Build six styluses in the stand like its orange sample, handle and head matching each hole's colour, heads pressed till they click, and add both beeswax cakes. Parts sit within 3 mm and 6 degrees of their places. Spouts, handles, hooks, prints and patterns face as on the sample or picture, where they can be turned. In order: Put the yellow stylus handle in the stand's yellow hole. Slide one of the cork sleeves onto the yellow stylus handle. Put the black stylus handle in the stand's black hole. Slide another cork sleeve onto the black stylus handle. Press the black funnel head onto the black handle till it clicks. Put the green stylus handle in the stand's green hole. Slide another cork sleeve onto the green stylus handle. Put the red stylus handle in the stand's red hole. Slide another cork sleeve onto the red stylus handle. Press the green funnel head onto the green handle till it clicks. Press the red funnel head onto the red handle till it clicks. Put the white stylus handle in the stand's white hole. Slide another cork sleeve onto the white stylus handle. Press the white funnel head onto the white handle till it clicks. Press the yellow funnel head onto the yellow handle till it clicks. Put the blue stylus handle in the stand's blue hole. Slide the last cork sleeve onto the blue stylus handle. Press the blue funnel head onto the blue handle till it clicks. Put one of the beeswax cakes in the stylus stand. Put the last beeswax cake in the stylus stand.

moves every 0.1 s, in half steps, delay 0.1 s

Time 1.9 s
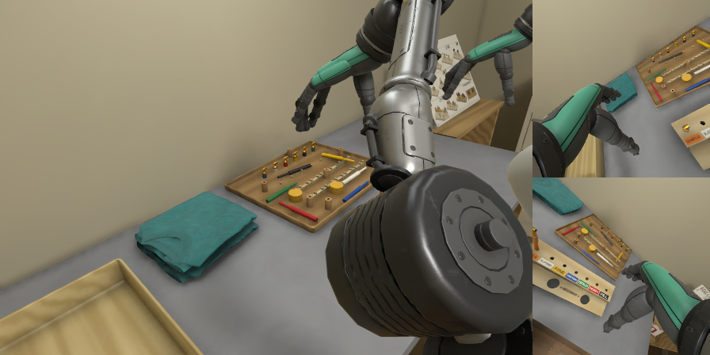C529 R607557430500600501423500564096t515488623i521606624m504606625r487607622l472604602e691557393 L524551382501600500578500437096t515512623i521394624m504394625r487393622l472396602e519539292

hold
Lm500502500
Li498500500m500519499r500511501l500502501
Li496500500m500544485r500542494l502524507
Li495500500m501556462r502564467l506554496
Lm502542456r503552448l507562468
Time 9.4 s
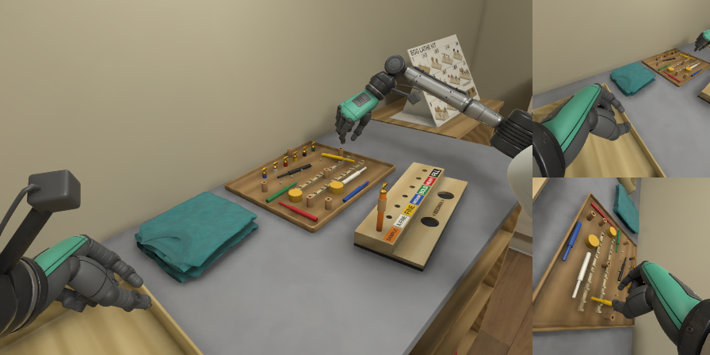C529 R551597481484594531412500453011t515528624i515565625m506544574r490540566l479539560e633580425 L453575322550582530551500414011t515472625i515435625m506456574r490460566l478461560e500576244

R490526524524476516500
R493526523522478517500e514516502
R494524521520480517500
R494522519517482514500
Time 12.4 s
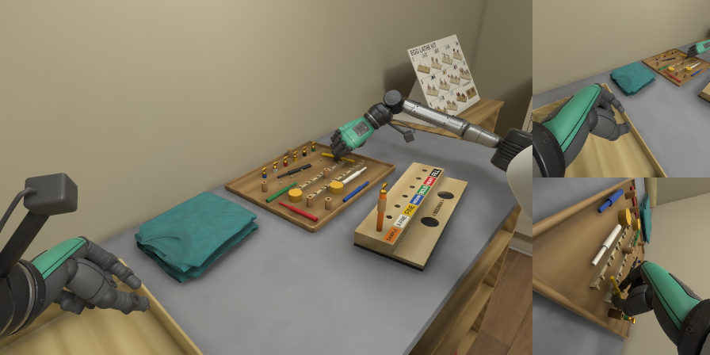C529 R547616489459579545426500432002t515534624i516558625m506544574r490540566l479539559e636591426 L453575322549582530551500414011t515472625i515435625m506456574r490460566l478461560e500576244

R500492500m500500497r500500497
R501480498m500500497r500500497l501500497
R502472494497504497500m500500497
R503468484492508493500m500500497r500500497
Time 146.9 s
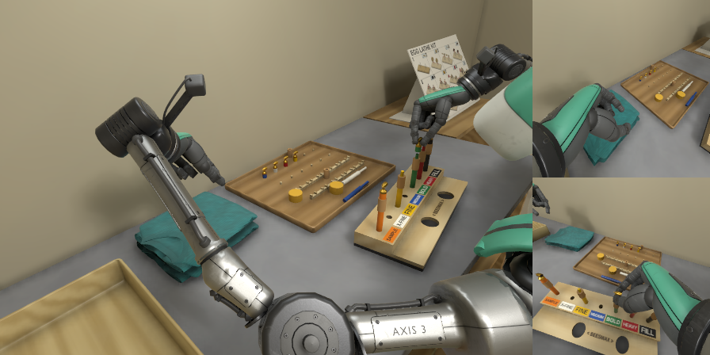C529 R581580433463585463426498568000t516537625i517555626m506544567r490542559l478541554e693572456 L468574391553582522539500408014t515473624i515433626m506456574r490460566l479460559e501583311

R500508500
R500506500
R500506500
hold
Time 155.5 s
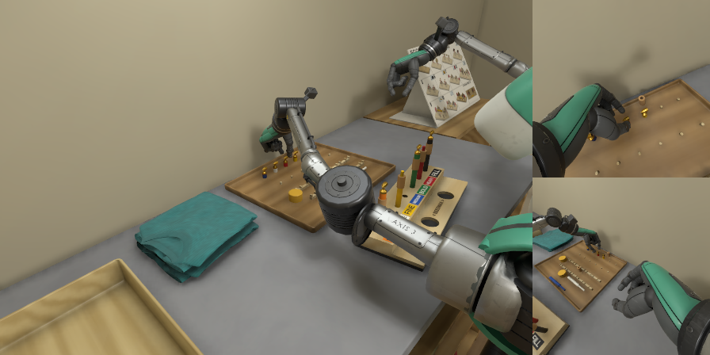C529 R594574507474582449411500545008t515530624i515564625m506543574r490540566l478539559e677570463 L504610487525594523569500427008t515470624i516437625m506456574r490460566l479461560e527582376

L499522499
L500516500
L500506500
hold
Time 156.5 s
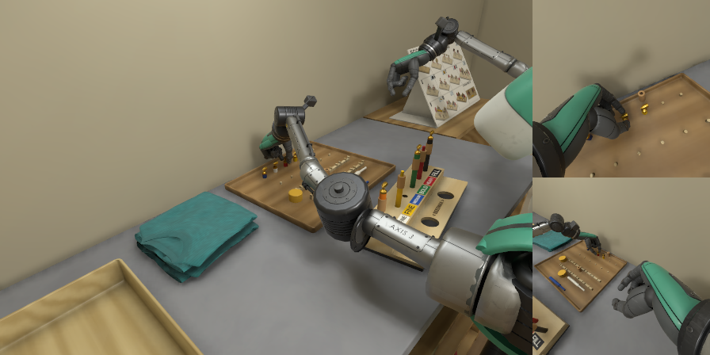C529 R594574507474582449411500545008t515530624i515564625m506543574r490540566l478539559e677570463 L504614487525594523569500427003t515466624i516440625m506456574r490460566l479461560e526585376

Lt500496500
Lt500495500i501505500
Lt500497499i500503499l500500499
Lt500496498i500504498m500500497r500500497l501499498
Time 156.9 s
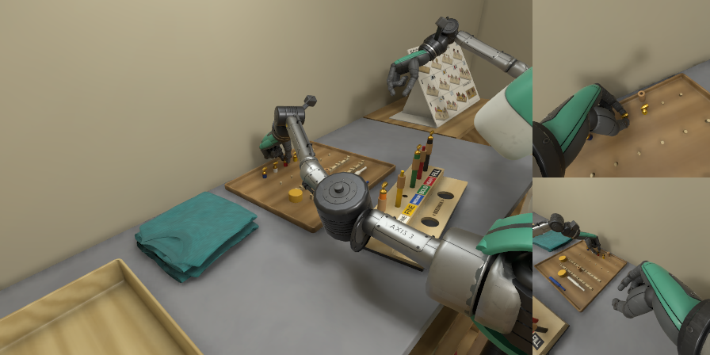C529 R594574507474582449411500545008t515530624i515564625m506543574r490540566l478539559e677570463 L504614487525594523569500427000t515463625i516443626m506456574r490460566l479461560e526585376

Lt500493498i500506498l501500497
L500496500i501506499m500500497r500500497l501500497
L501488499m500500497r500499498l500500498e497488497
L503478497
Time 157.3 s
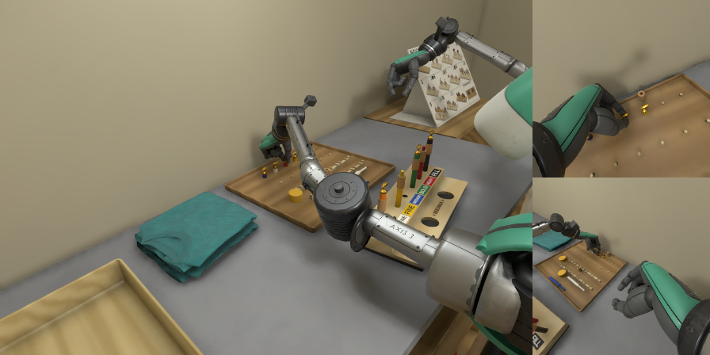C529 R594574507474582449411500545008t515530624i515564625m506543574r490540566l478539559e677570463 L504614487525594523569500427000t515462624i516444626m506456571r490460563l479461557e526585376

L507468493
L517462486500498500500
L532460470m500500499r500500499l500499499
L545460454500496500500
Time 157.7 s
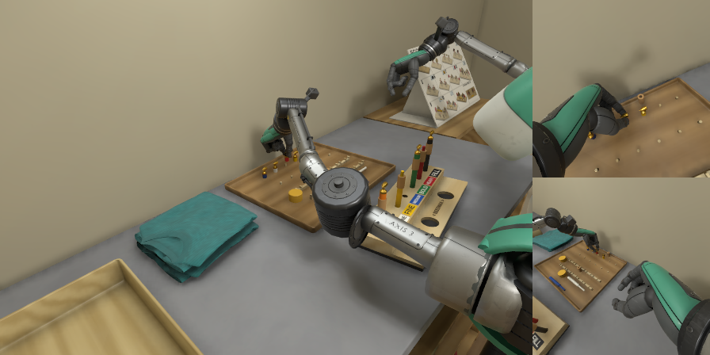C529 R594574507474582449411500545008t515530624i515564625m506543574r490540566l478539559e677570463 L506608486525594524569500428000t515462625i516444626m506456569r490459562l479461556e524582374

L555458445500494500500
L562454440500494500500
L565452440499494499500t502493498i501507498m500500499r500499498l500500499e474480464
L565450440499496499500t502492497i501508497m500500498e479476467
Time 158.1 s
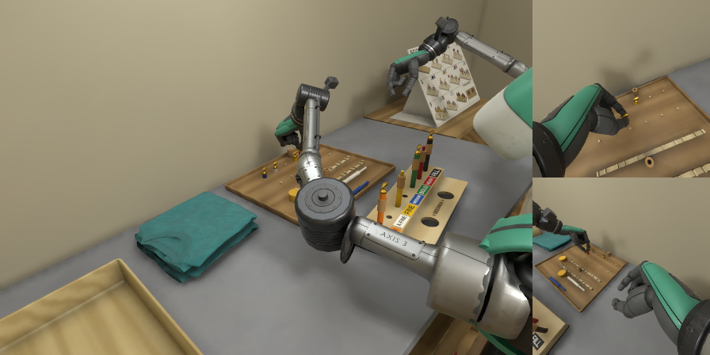C529 R594574507474582449411500545008t515530624i515564625m506543574r490540566l478539559e676570463 L517599475523594525572501431000t515462625i516444626m506456568r490459561l478460555e516581365

L566452439499496499500t502491497i501509497m500500497r500499498l500499498e485476473
L566452439499494499500t501490497m500500497r499499498l500499498
L565452440499494499500m500500497r499499497
L561452442497496500500m500499498l500499498
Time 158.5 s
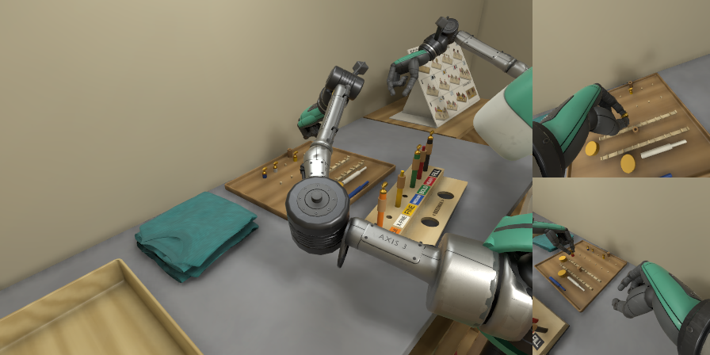C529 R594574507474582449411500545008t515530624i515564625m506543574r490540566l478539559e677570463 L533587461522594526575501434000t516462624i516445626m506456565r490458558l478459553e512575357

L552458450497496500500i502509497m500499498
L546466458
L535476470500498500500
L522486479t501492498i501508497
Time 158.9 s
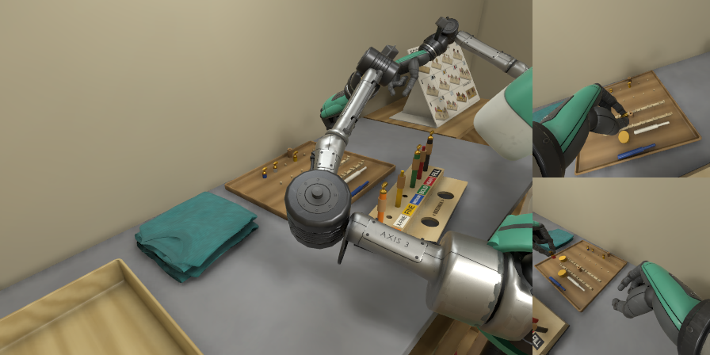C529 R594574507474582449411500545008t515530624i515564625m506543574r490540566l478539559e677570463 L543579451521594527577500436000t515461625i517444626m506455563r490457556l478458551e512572356

L510494490t501493498i500507497e501490499
Lt501495498i500505498m500501502r500500501l501501501e500492497
L500498500m500501503r500501502l501501502
Lm500501504r500501503l501501503
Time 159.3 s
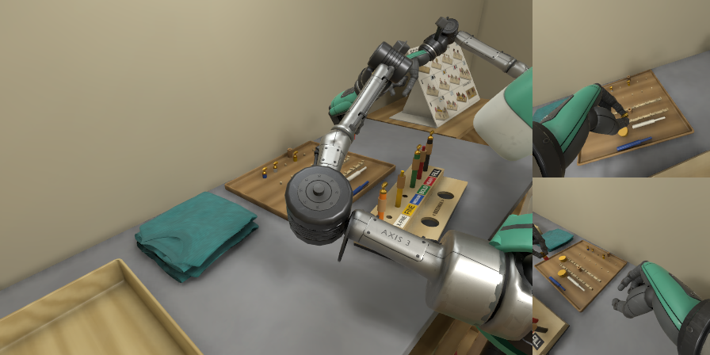C529 R594574507474582449411500545008t515530624i515564625m506543574r490540566l478539559e676570463 L545578449521594527577501437000t515462625i516444626m506455563r490457557l478458551e512571356

Ll501501502
B494496500
B485489500
B474481500
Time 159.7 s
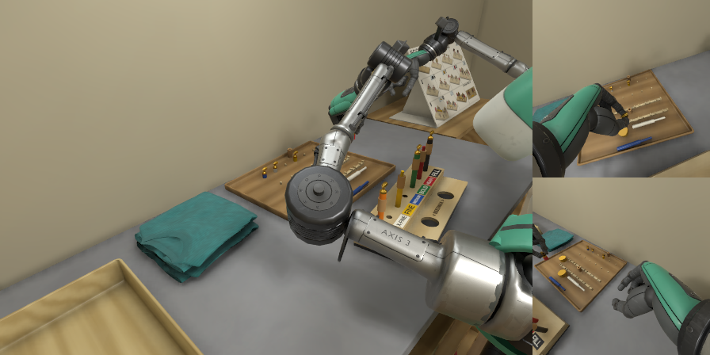C529 R594574507474582449411500545008t515530624i515564625m506543574r490540566l478539559e677570463 L545578449522594527577500437000t516462624i516444626m506456567r490458560l479460554e513571356

B465475499
B459471499
B458470500
B459471500
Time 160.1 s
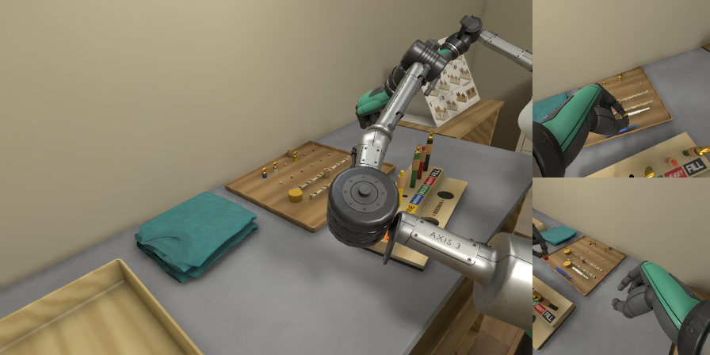C529 R612574504474582449411500546008t515530624i515564625m506543574r490540566l478539559e694570460 L563578445522594527577500436000t516462624i516444626m506456567r490458560l479460554e529570352

B463473500
B469478500
B478484500
B488492500
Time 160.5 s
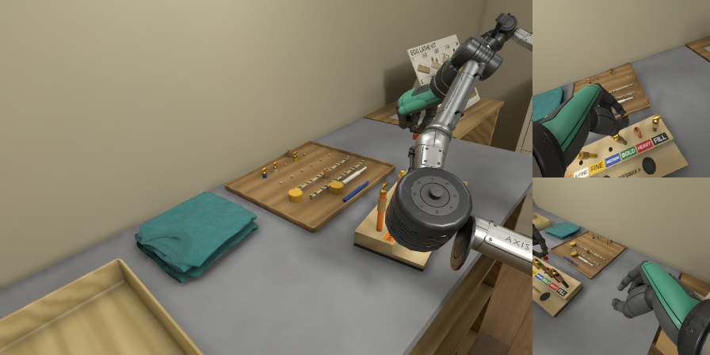C529 R632573500473582449411500546008t515530624i515564625m506543574r490540566l478539559e714570456 L583578441521594527577501437000t516462624i516444626m506456567r490458560l479460554e549571348

hold
hold
hold
hold
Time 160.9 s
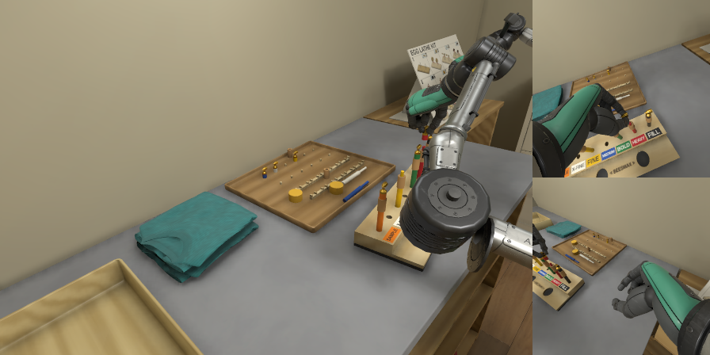C529 R635574499474582449411500546008t515530624i515564625m506543574r490540566l478539559e717570455 L586578440521594527577500437000t516462624i516444626m506456567r490458560l479460554e552571347

hold
hold
hold
hold
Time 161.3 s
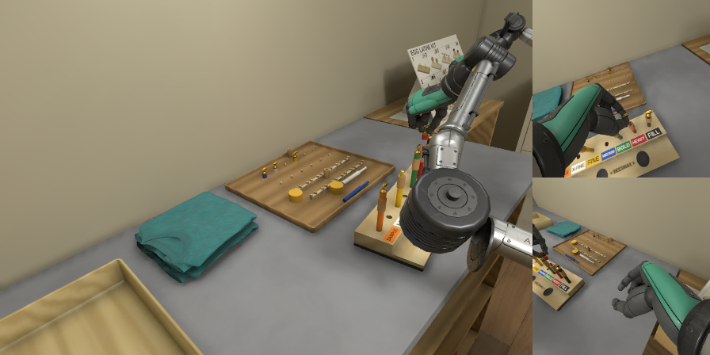C529 R635574499474582449411500546008t515530624i515564625m506543574r490540566l478539559e717570455 L586578440521594527577500436000t516462624i516444626m506456567r490458560l479460554e552571347

L503504500
L506508503499500499500
L504514501
L501514501
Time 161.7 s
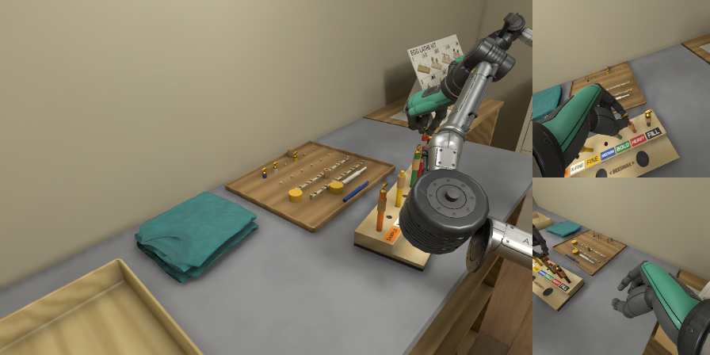C529 R635574499474582449411500546008t515530624i515564625m506543574r490540566l478539559e717570455 L586579441522594526577500437000t516462624i516444626m506456567r490458560l479460554e552571348

L500508500
hold
hold
L500500497504498501500
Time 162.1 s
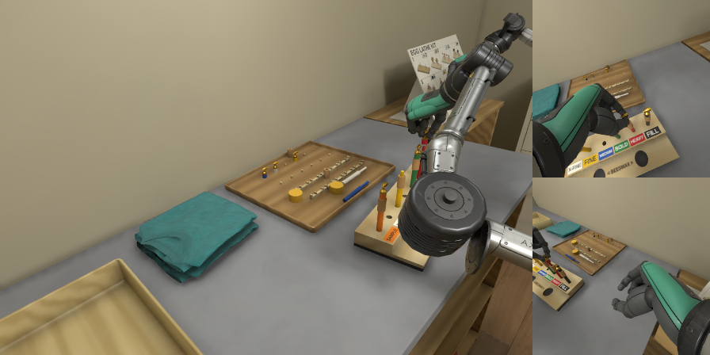C529 R635574499474582449411500546008t515530624i515564625m506543574r490540566l478539559e717570455 L587581441522594526577499436000t516462624i516444626m506456567r490458560l479460554e552572348

L501504496507496502500
L503506497504496501500
L501506499504496501500
L500506500
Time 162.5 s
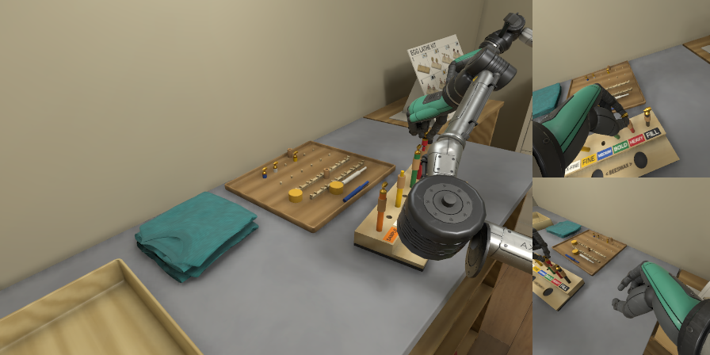C529 R635574499474582449411500546008t515530624i515564625m506543574r490540566l478539559e717570455 L587582441521593529579502438000t516462624i516444626m506456567r490458560l479460554e552573347

L500506500
L500504500
L501504499
hold
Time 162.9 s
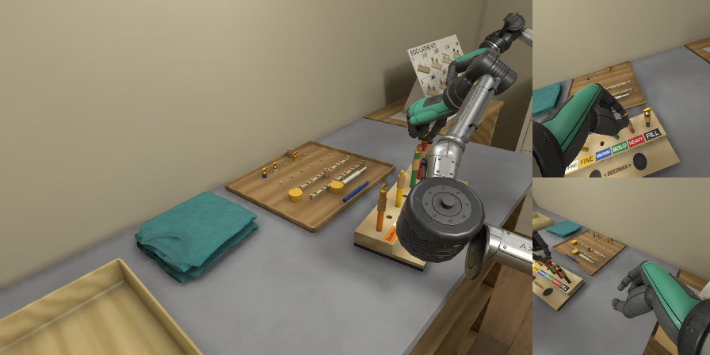C529 R635574499474582449411500546008t515530624i515564625m506543574r490540566l478539559e717570455 L587583441520593531579503439000t516462624i516444626m506456567r490458560l479460554e551574347

hold
hold
L500504500t501493498i501507498
L500506500t501492498i502508497m500500499
L500508500t501491498i502510497m500500498r500500498l500499499
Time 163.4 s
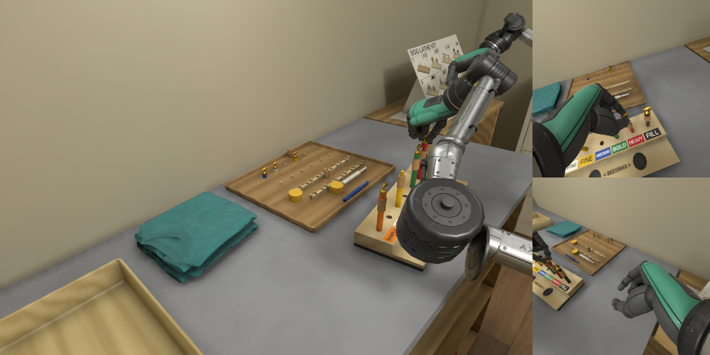C529 R635574499474582449411500546008t515530624i515564625m506543574r490540566l478539559e717570455 L587584441520593531579503439000t516462624i516445626m506456567r490458560l479460554e551574347

L500512500t501489497i502511496m500500497r500499498l500499498
L500516500t500488496i501512496r500499497
L500518500t501486495i502513495m500499498l500499498
L500520500t501485494i502515494
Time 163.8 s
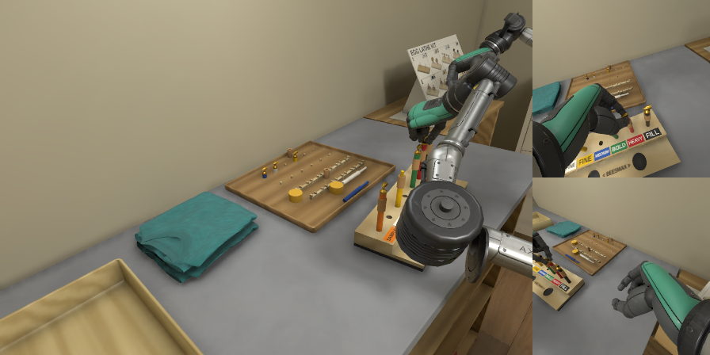C529 R635573499474582449411500546008t515530624i515564625m506543574r490540566l478539559e717570455 L587585441520593532579504439000t516461624i516445626m506456564r490457557l478458552e551575346

L500524500t500491497i502510497
L500528500t499493498i501508497m500500501r500500501l501501501
L499524501m500501503r500501502l501501502
L499526501
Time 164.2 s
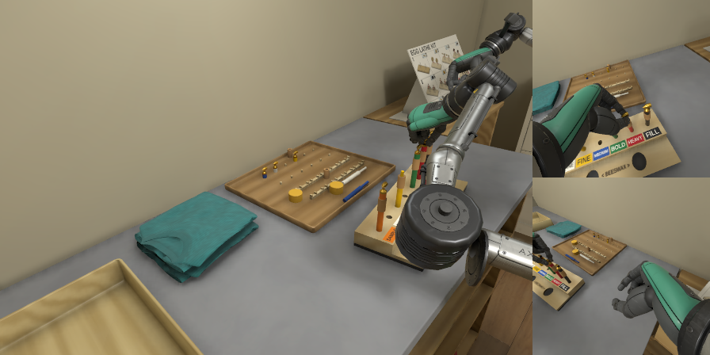C529 R635573499474582449411500546008t515530624i515564625m506543574r490540566l478539559e717570455 L587586440520593532579504439000t517462625i517445625m506455564r490458557l478459552e550576346

hold
L500528503i500507498m500500502r500500502l500501502
L500526503
L500524503
L500522503
L500518503
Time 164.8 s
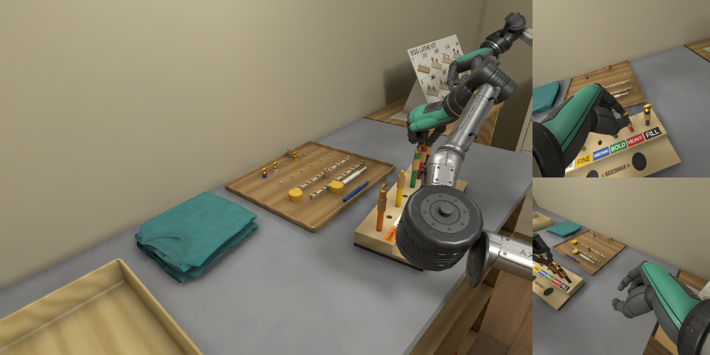C529 R635574499474582449411500546008t515530624i515564625m506543574r490540566l478539559e717570455 L587586440520592533579504439000t517461624i516445626m506456568r490458560l478460555e550576346

L500514503
L500508503
L499502501
L500498500
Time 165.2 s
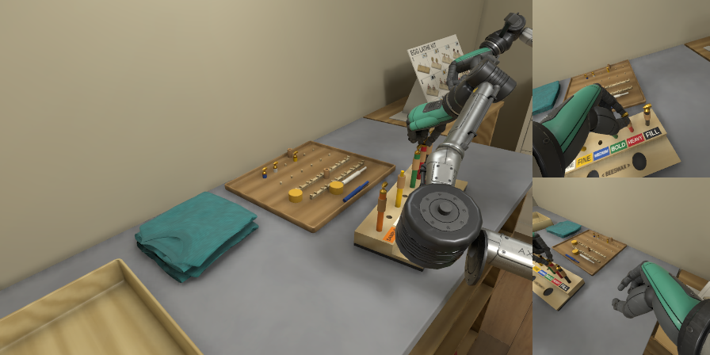C529 R635574499474582449411500546008t515530624i515564625m506543574r490540566l478539559e717571455 L587586441520593531579504439000t516462625i516445626m506456568r490458560l478460555e551576346

L500496500
L500494500t500491497i502509497
L501494499t501489496i502510496m500500498r500500498l501499499
L501496499t500493498i501507498m500500497l501499498
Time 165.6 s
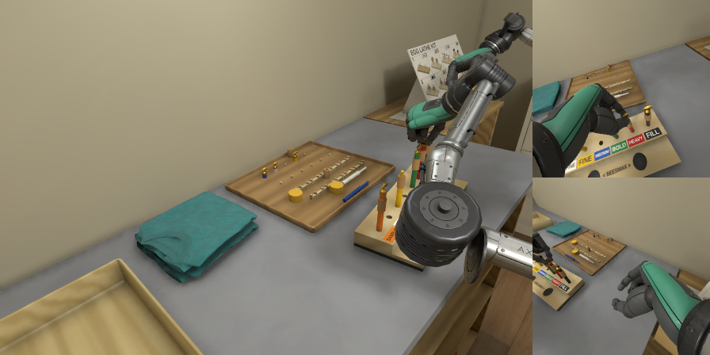C529 R635573499474582449411500546008t515530624i515564625m506543574r490540566l478539559e717570455 L587585441520593531579503439000t516461625i517445626m506456568r490458560l478460555e551575347

Lt501493498
Ll500500499
hold
hold
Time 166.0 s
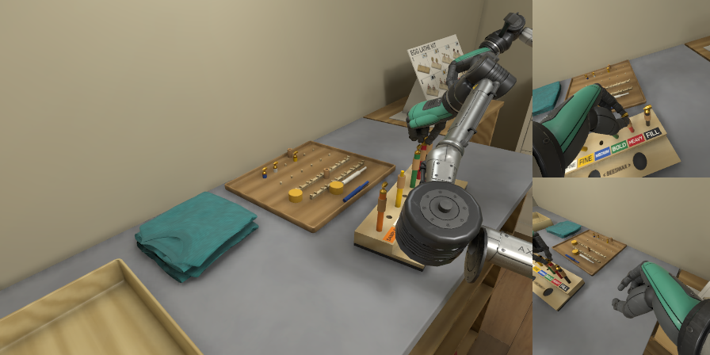C529 R635573499474582449411500546008t515530624i515564625m506543574r490540566l478539559e717570455 L587585441520593531579503439000t516462625i516445626m507456565r490458558l478459553e551575347

L500502500t501494498i501506498m500500501
L500506500t501495498i501505498r500500501l501500501
L500506500m500500502
hold
Lm500500502r500500501
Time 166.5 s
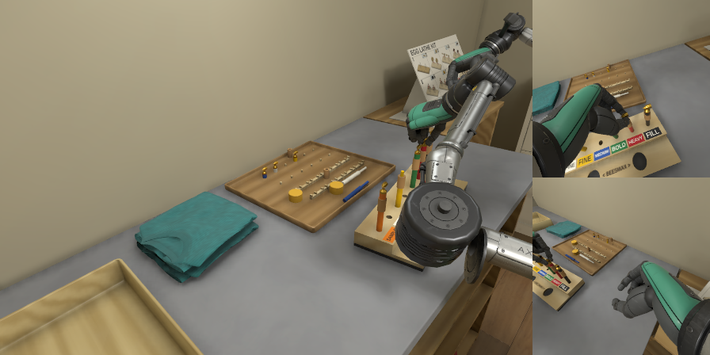C529 R635574499474582449411500546008t515530624i515564625m506543574r490540566l478539559e717570455 L587586441520593531579503439000t516462624i516445626m507456567r490458559l479459554e551575347

L501500499
hold
hold
L500500500500504500500e499496496
L500500500500506500500
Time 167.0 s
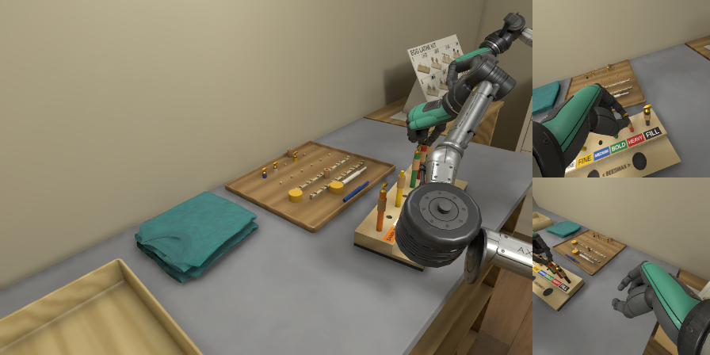C529 R635574499474582449411500546008t515530624i515564625m506543574r490540566l478539559e717570455 L587586441520593531578503438000t516462624i516445625m507456568r490458560l479459554e551575346

L499500499500506500500
L499498499500506500500
L499498501500506500500
L499500501500504500500
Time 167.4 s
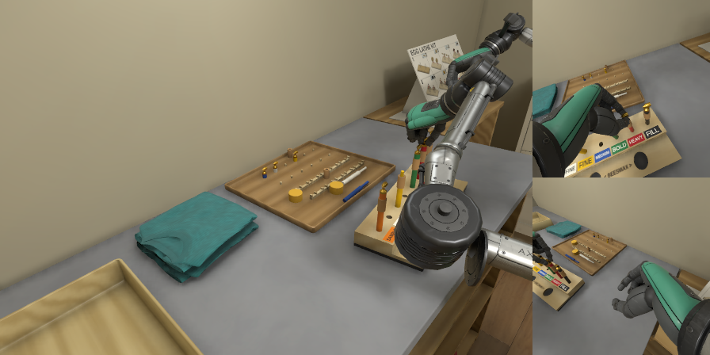C529 R635574499474582449411500546008t515530624i515564625m506543574r490540566l478539559e717570455 L587586441522593530576503435000t516462624i516445625m507456568r490458560l479459554e550575345

hold
L501500499500502500500
hold
hold
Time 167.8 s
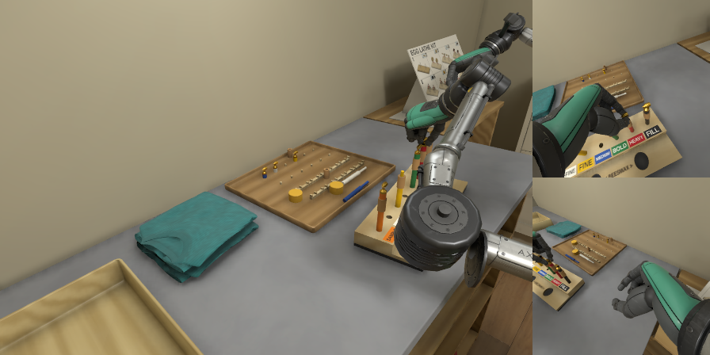C529 R635574499474582449411500546008t515530624i515564625m506543574r490540566l478539559e717570455 L587586441522593529575503434000t516462624i516445625m507456568r490458560l479459554e550576345

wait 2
R487504493500502500500 L499498499t500497499i500502499
R469510485 Lt501500500i500501500
R450520476501504499500 L499496499t500501500i500499500
R434526469504508499500 Lt500502500i500498500
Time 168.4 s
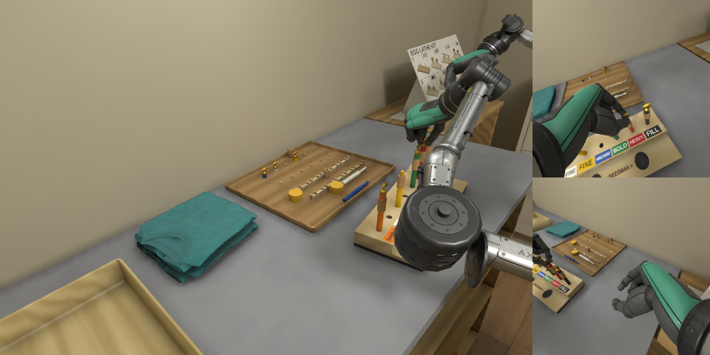C529 R632575498473582449411500546008t515530624i515564625m506543574r490540566l478539559e717571455 L587586441522593529575503434000t516463624i516444626m507456568r490458560l479459554e550576345

R421530465504510499500 L501496499t500502500i500498500
R413534459503512497500 L501494499t500503500i500497500
R407536456503512497500e476494507 L497486497t499506500i499494500m500500502r500500502l500500502
R406538457504510499500e470492507 L493478493t499505500r500502503
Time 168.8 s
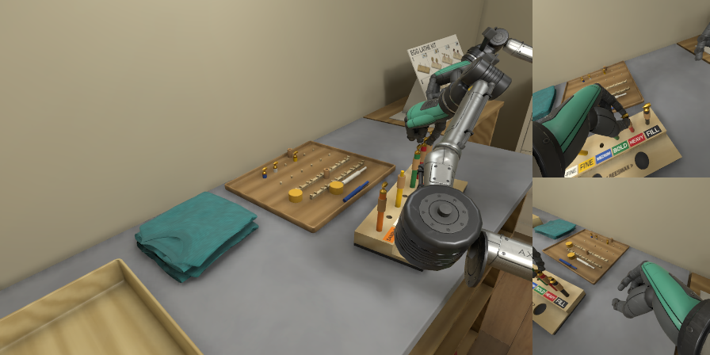C529 R616581490472584453415500552008t515530624i515564625m506543574r490540566l478539559e715572456 L587585441522593529575503434001t516465625i516442626m507456568r490458560l479459554e550575345

R407536459504510499500e462488506 L479468481501502499500t499503500m500500502r500501505
R409538457504512499500e453490506 L462466470503506497500m500500502r500501503l500500502
R406532457504512499500e448488503 L441474454504510496500m500500502r500500502
R407536456503512497500e441488502 L425488442503512494500m500500502r500500502
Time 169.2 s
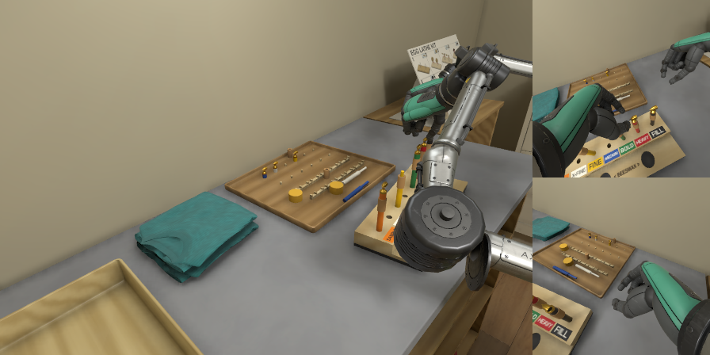C529 R593591481469586458420500560009t515530624i515564625m506543574r490540566l478539559e703569458 L581578436524592530573503431008t515470625i515437626m507456571r490460564l479459557e547575337

R406536457503512497500e435486499 L415494438504514493500m500500502l500501501
R407536459504512499500e428484494 L415494438504516493500
R409536460504512499500 L415496438503514494500l500501501
R410532459504510499500 L415492440503514494500m499501501l500500501
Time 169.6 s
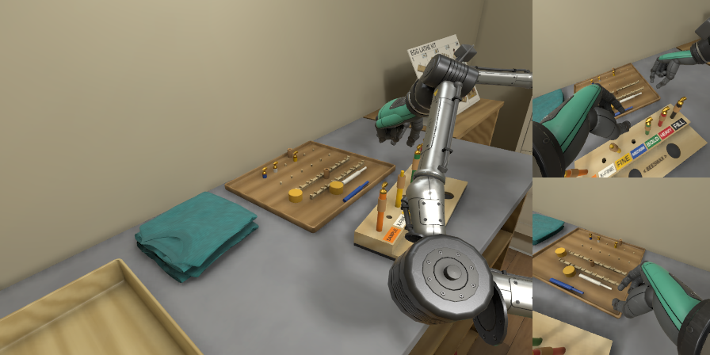C529 R572599472468587463425501566009t515530624i515564625m506543574r490540566l478539559e687566457 L563577422532590530565502424009t515470625i515437626m507456573r490460566l478460558e542582319

R421532462503510497500 L416496439504514493500
R434530469501508499500 L415496438504514493500l501500501e500512436
R459528481503506500500 L415494438502514493500e502506445
R482526493 L416492439502514493500e504506458
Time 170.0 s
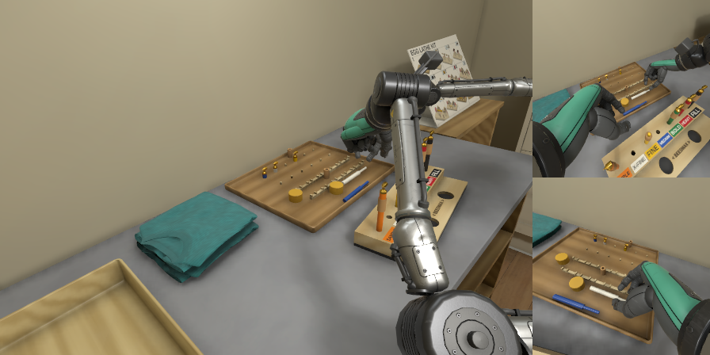C529 R556606464467588466429501571009t515530624i515564625m506543574r490540566l478539559e674566454 L544576409539588529557501418008t515470625i515437626m506457574r490460566l479460559e541585305

R496514499 L418494440503516494500e503506469
L416494439503516494500
L415494440502514493500
L418496441502514493500
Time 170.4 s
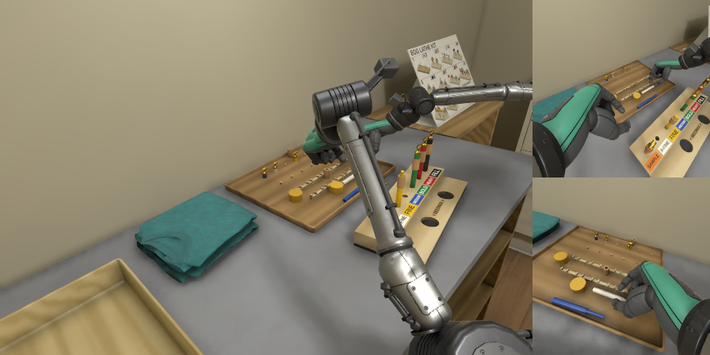C529 R555609464466588467430500571009t515530624i515564625m506543574r490540566l478539559e673567454 L526574396546585526548501412008t515470625i515437626m506457574r490460566l479460559e542586301

L427496448502512493500
L439496456501510496500
L457498469500508497500
L472500480
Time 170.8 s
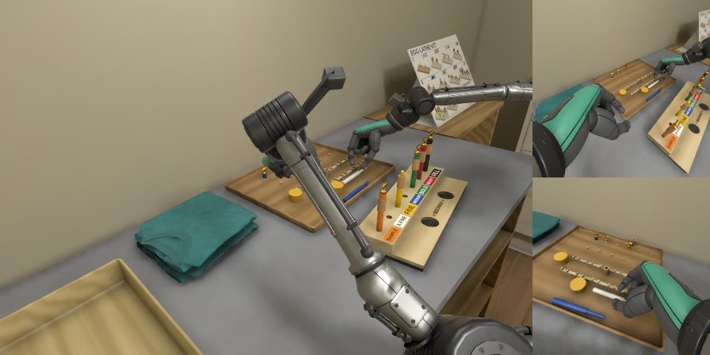C529 R555609464466588468430500571009t515530624i515564625m506543574r490540566l478539559e673567454 L513574386552582523541500409008t515470625i515437626m506457574r490460566l479460559e542585303

L487500490
hold
hold
hold
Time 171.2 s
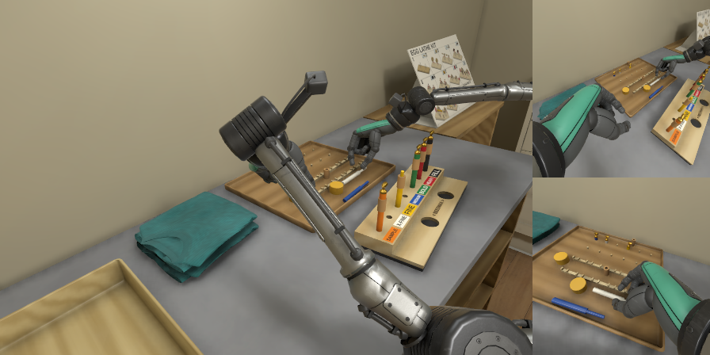C529 R555608464466588467430500571009t515530624i515564625m506543574r490540566l478539559e673567454 L509574383553582522539500408008t515470625i515437626m506457574r490460566l479460559e541584304

hold
R500514500
R503526500499502499500e503502500
R503530500e499506501
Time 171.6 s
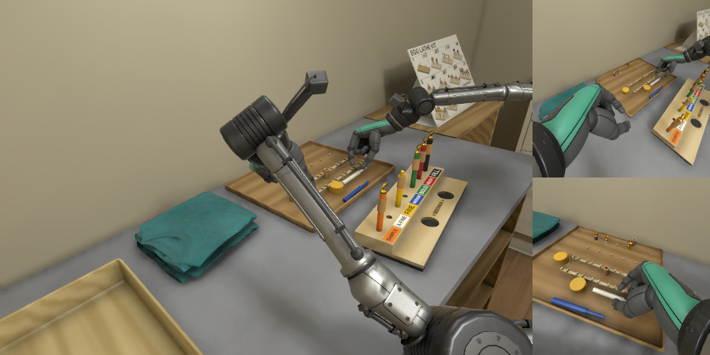C529 R555609464466588468430500571009t515530624i515564625m506543574r490540566l478539559e673567454 L509574383553582522539499408008t515470625i515437626m506457574r490460566l479460559e541584304

R501524499e501506501
R501522499e501506501
R500514500e501506501
R500508500e500502500
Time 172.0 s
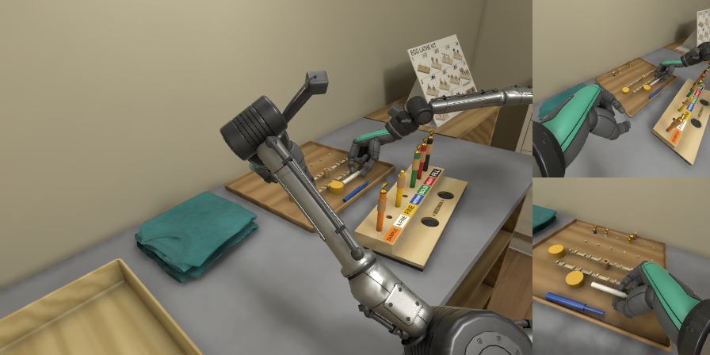C529 R555616464467588467431501572009t515530624i515564625m506543574r490540566l478539559e673568454 L509574383553582522539499408008t515470625i515437626m506457574r490460566l479460559e542584304

hold
R500504500500500500500t500503500i500498500 L500500500
Rt500504499i501497499m500500497r500500498l501500498
Rt500505499i501495499r500500497
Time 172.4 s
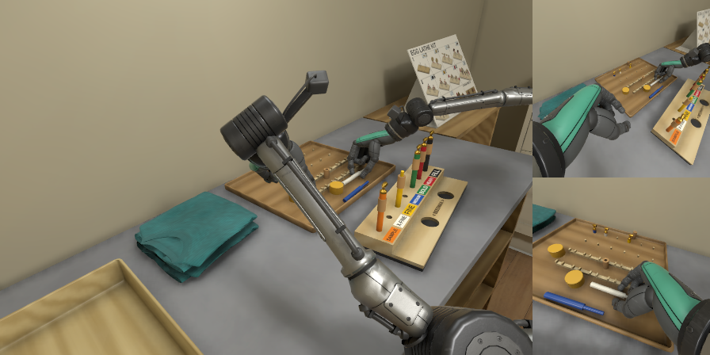C529 R555616464466588467431500572008t516531624i515563625m506543574r490540566l478539559e673568454 L509574383553582522539499408008t515470625i515437626m506457574r490460566l479460559e542584304

Rt500507498i501493498m500500497l501500497
R500500500m500500497r500500497
R500488500500498500500t499505499m500500497r500500497l501500498
R500474500501496499500m500500497l501500498
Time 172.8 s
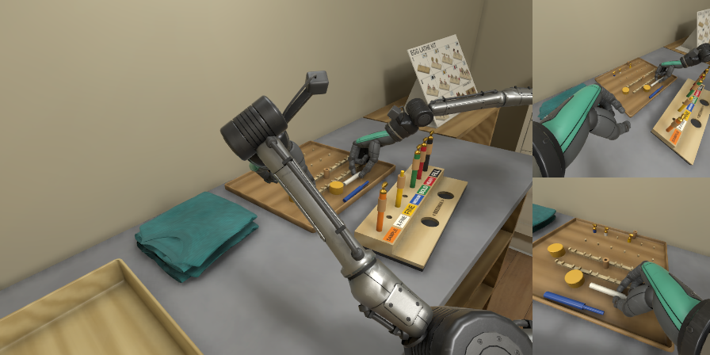C529 R555616464467588467430501572001t516535623i516558624m506543570r490540562l479539556e673568454 L509574383553582522539499408008t515470625i515437626m506457574r490460566l479460559e542584304

R499462499506492494500t500501500i500499500m500500497r500500497l500500498
R499454493509486492500t501500500i499501500r500501498l500501498
R497450489514480489500m500501499
R497450486517476486500i500499500l500501500
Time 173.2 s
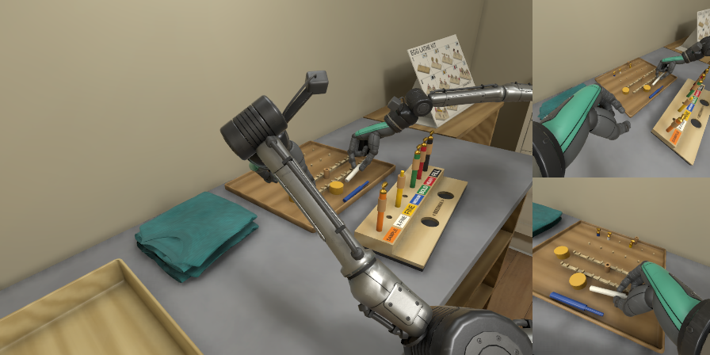C529 R555608463473591469425501566001t516535623i516559624m506544567r490540559l479540554e671566452 L509574383553582522539499408008t515470625i515437626m506457574r490460566l479460559e542584304

R498450477519474485500t499501500i500499500m500500501r500501501e475472480
R498450469520472486500t499501500l500500501
R499456462521472488500t499498501i500503501m500499508r500499507l500499506
R499460459523472489500t500501501i500500501m500500507
